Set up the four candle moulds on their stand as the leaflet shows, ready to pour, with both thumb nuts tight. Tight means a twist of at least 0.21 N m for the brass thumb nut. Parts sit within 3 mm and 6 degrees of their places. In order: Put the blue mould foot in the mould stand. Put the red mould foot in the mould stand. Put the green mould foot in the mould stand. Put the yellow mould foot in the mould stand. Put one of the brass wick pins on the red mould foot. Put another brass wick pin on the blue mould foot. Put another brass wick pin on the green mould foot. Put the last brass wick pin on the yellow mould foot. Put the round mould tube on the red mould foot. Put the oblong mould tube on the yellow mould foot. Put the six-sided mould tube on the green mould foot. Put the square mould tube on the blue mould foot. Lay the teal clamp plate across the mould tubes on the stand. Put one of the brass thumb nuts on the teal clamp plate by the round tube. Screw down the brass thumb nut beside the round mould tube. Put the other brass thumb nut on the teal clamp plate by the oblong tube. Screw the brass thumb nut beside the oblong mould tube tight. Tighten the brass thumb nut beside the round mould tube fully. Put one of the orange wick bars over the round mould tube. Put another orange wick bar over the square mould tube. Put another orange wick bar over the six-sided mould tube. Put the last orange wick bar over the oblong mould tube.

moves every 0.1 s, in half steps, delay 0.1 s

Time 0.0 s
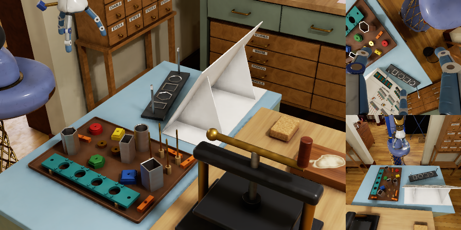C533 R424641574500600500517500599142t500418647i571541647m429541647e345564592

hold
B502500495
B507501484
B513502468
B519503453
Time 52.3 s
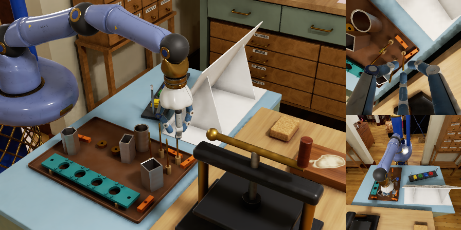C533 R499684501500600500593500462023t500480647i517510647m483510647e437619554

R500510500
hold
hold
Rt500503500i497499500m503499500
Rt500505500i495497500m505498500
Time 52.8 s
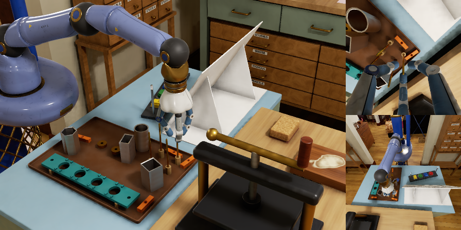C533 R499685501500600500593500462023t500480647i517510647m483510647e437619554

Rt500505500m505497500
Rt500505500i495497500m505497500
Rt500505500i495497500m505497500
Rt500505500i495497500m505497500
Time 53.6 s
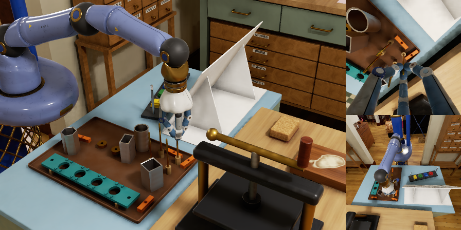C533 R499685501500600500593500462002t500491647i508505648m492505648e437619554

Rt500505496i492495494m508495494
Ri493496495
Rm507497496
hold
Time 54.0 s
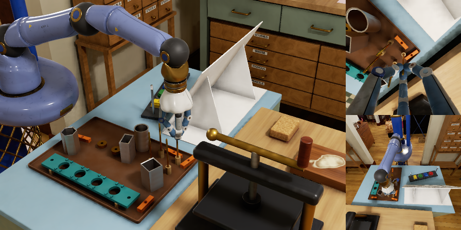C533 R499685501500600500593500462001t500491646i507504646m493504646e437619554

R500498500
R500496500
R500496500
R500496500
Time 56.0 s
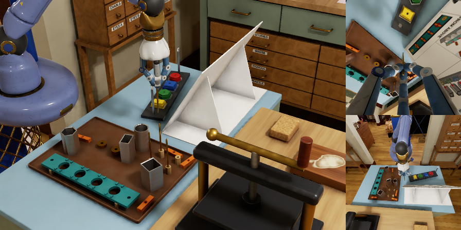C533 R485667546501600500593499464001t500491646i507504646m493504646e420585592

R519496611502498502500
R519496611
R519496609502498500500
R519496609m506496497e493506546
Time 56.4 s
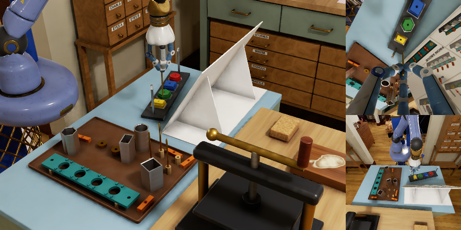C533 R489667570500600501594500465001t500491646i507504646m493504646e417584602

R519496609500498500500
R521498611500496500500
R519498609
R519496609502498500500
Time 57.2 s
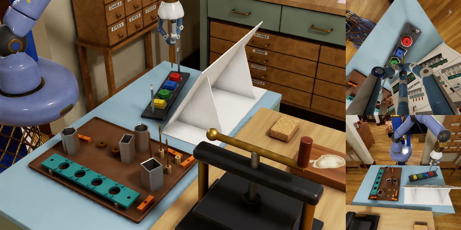C533 R497666617499600501595501468001t500491646i507504646m493504647e417591618

R506542523
R501532506
R500518500
hold
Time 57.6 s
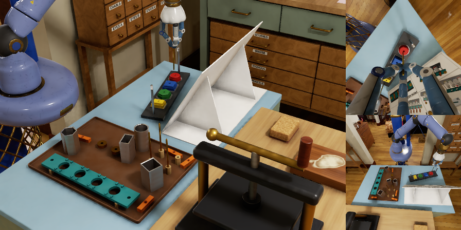C533 R498674623499600501595501468001t500491646i507504646m493504647e419595622

R498500498500498500500
hold
hold
hold
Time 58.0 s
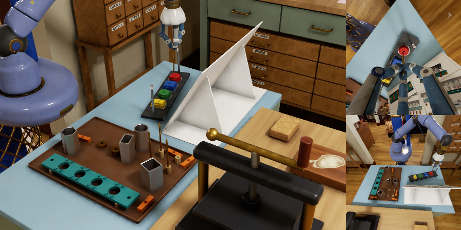C533 R498674623499600501595501469001t500491646i507504646m493504647e419595622

R500500500
hold
Ri494496497m507496496
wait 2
R500504502498500498500
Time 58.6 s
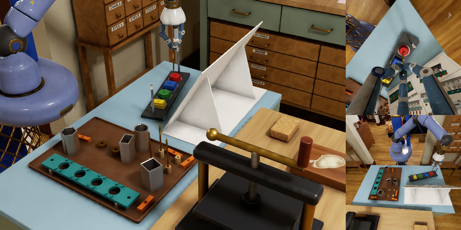C533 R498674623499600501595501469001t500491646i507504647m493504647e419595622

R502508502496500498500
R502508502496500498500
R502508502496500498500
R500510502496500498500
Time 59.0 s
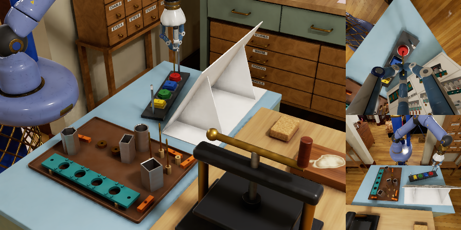C533 R499676624501600499595499469001t500491646i507504647m493504647e418596624

R500512502496500498500
R500510500
R500510500
R500510500
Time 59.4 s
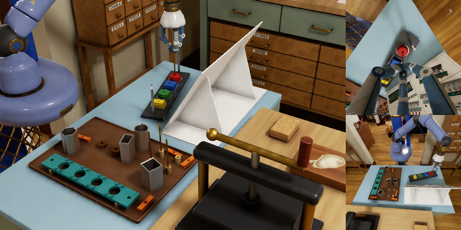C533 R499678624502600497595497469001t500491646i507504647m493504647e418596625

R500510500
R498510500
R500512500
R500510500
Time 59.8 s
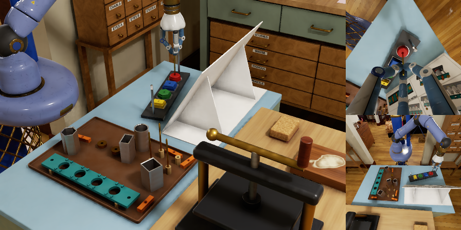C533 R499681624502600497595497469001t500491646i507504647m493504647e418597625

R500510500
R498510500
R500510500
hold
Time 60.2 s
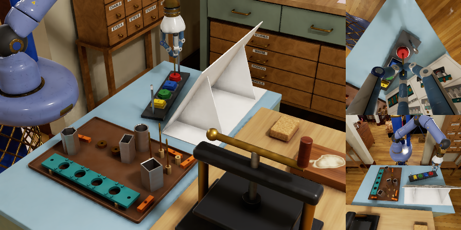C533 R499683624502600497595497469001t500491646i507504647m493504646e419598625

hold
Rt500503498i495497497m506497497
Rt500501499i498499499m502499499
Rt500499500i501500500m499500500
Rt500499500i501501500m499501500
Rt500498500i502501500m498501500
Rt500498500i502501500m498501500
Rt500496500i503502500m497502500
Rt500498500i504502500m497502500
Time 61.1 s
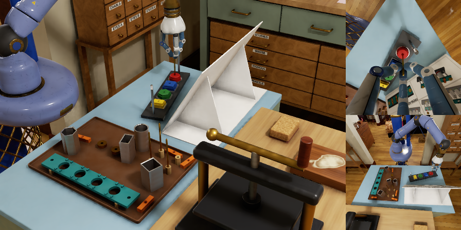C533 R499684624502600497595497469006t500488646i510505647m490505647e419598625

Rt500498500i503502500
Rm498501500
R500496500m499501500
R498480498
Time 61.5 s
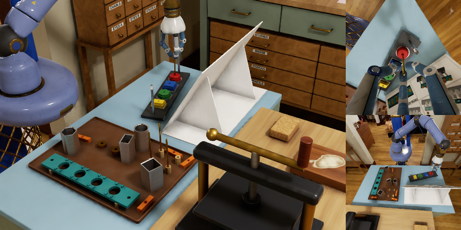C533 R499683624502600497595497469013t500486646i513507647m488507647e419598625

R499460494t500500501
R498434482
R498416466t500497500i502502500m497502500e486472480
R492422437t500495500i504503500m496503500e489470473
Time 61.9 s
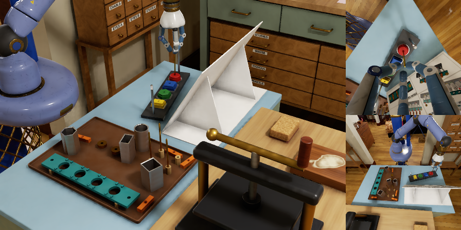C533 R499675622502600497595497469013t500486647i513507647m487507647e417594623

R491440415500500502500m496502500
R488468398
R489488392502500502500
R489500390
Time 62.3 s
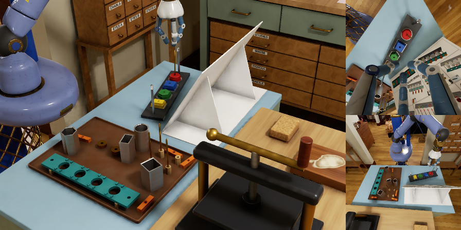C533 R496663603502600497595497469023t500481647i517510647m483510647e415587613

R489504388
R487506388e510496463
R487504388e514500463
R487504390500500502500
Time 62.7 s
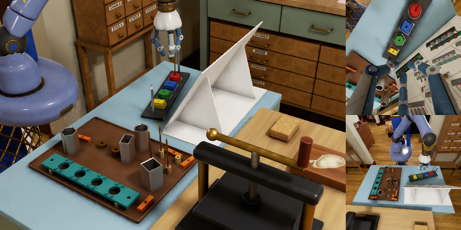C533 R494663579501600498595498469023t500481647i517510647m483510647e418586605

R487506390
R489506390500500500500
R489504390500498500500
R489504388
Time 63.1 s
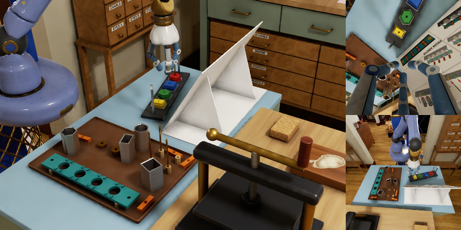C533 R492664555501600499595499469023t500481647i517510647m483510647e422587593

R487506388500500500500e526520446
R487506388
R489504390500500500500
R489504390
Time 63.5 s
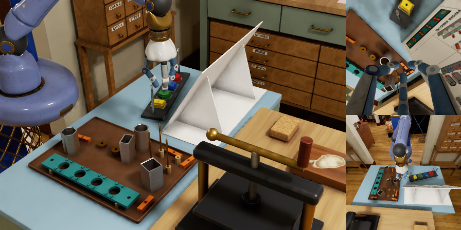C533 R489666532500600500595500470023t500481647i517510647m483510647e427592580

R489508394500500500500
R490526421
R493542449
R498542476
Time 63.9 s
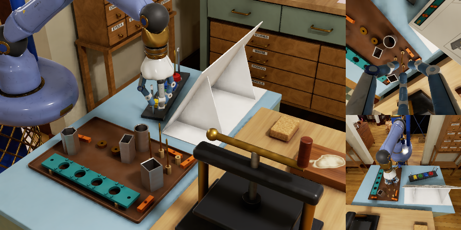C533 R487670512500600500595501470023t500481647i517510647m483510647e430598568

R501532492
R498518500
hold
hold
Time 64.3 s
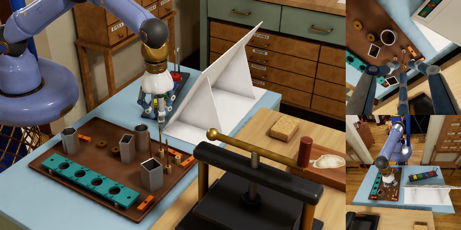C533 R487676510500600500595500470023t500481647i517510647m483510647e431599568

hold
hold
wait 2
R500512500
R502526498
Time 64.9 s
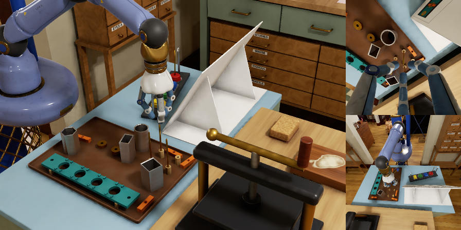C533 R487676510500600500595500470023t500481647i517510647m483510647e431599568

R502536498e512516501
R500538498e512516503
R500532500
R500522500
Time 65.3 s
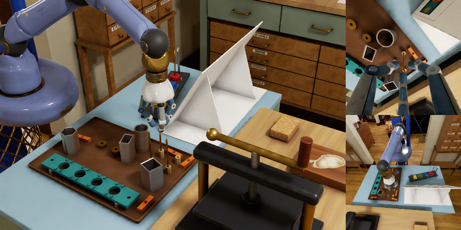C533 R487684510500600500595500470023t500481647i517510647m483510647e433603568

hold
hold
R500500500
Rt500505500i495497500m504498500
hold
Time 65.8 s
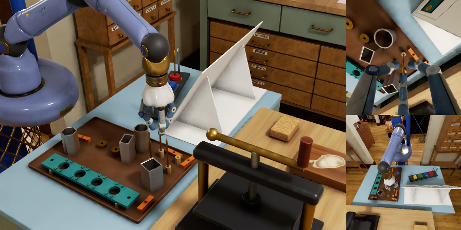C533 R487685510500600500595500470021t500482647i516509647m484509647e433603568

Rt500506500i495497500m504498500
Rt500505500i495497500m505497500
Rt500505500i495497500
Rt500506500i495497500m505497500
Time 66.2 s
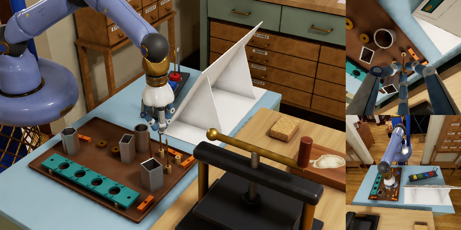C533 R487685510500600500595500470008t500489647i510506647m489506647e433603568

Rt500506500i494497500m505497500
Rt500505500m505497500
Rt500502498i496498497m503498498
Rt500505496i492495494m508496494
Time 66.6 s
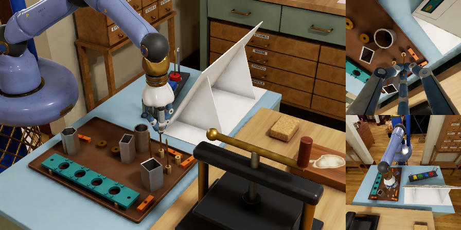C533 R487685510500600500595500470001t500493648i507505648m491505648e433603568

Rt500506496
hold
Rm507496496
hold
R500498500
R500496500
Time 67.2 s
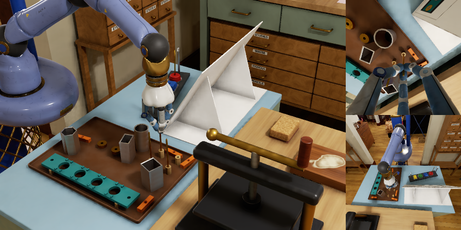C533 R487685510500600500595500470000t500493646i507504647m492505646e433603568

R500494500
hold
R500496500
R500486500
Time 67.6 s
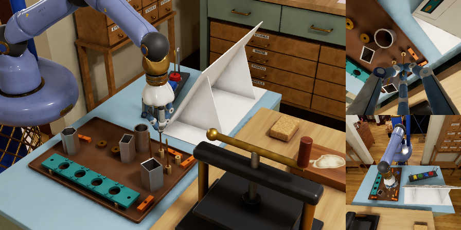C533 R487685510500600500595500470000t500493646i507504647m492505646e433603568

R500470500
R497448508
R498424518
R495428544
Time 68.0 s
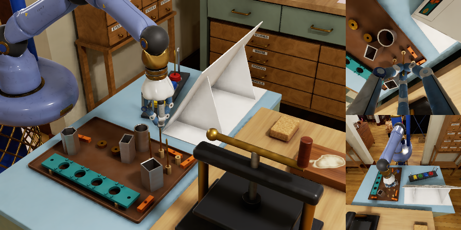C533 R487678510500600500595500470000t500493646i507504647m492505646e431600569

R492456578
R490482601e474456574
R491494610e472462578
R493496608
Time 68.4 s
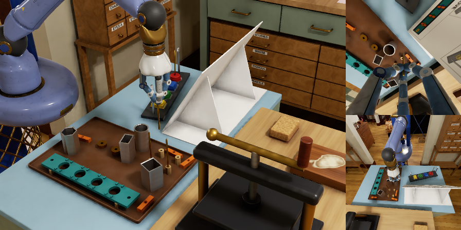C533 R486668525501600500595499470000t500493646i507504647m492505646e426591579

R497496606500500500500
R503496609
R507498609
R511498608500500502500
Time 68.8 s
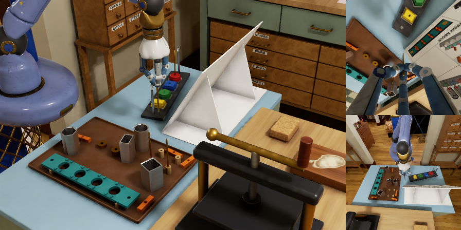C533 R485667551501600499595499470000t500493646i507504647m492505646e417583595

R513496608e487498551
R515496608
R517498606500502500500
R517498606
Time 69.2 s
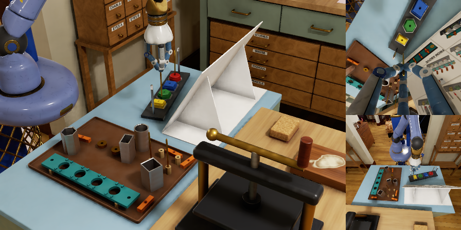C533 R488667574500600498595499470000t500493646i507504647m491505646e414583606

R515498606
R515496606500500500500
R515496606e497516544
R513510592
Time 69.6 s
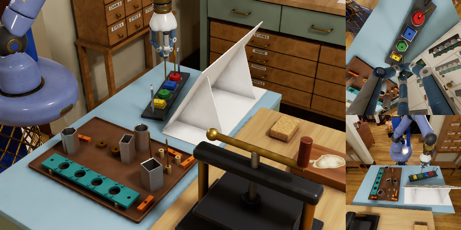C533 R492666597500600498595499469000t500493646i507504647m491504646e413585614

R510534561
R505542531i492497496
R501538510500500498500
R500524502
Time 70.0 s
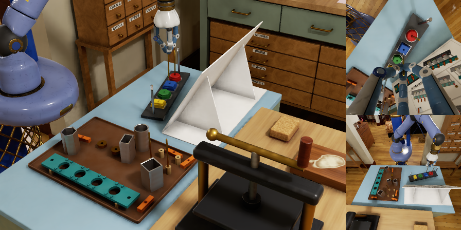C533 R493673609500600498595499469000t500493646i507504647m491504646e415589619

hold
R500502498
hold
hold
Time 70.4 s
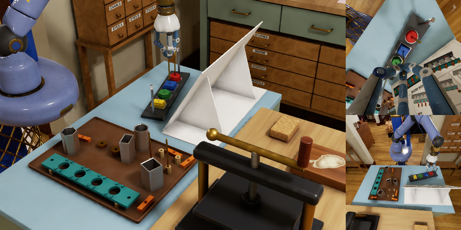C533 R493675608501600498595498469000t500493646i507504647m491504646e415589619

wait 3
R500502500
R498506502502500500500
R498508502504500498500
R500510502
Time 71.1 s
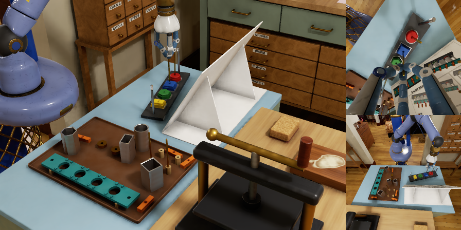C533 R493676609501600499595499469000t500493646i507504647m491504646e415589619

R500510500
R500512500
R500510498
R498510498
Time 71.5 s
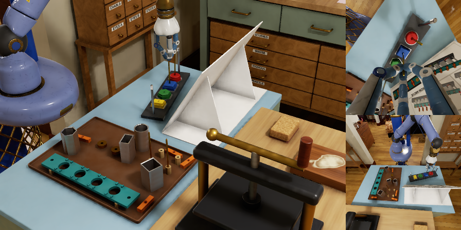C533 R493678609502600500595498469000t500493646i507504647m491504646e415589619

R498510500
R500510500
R500510500t500505498m508497497
R500512500
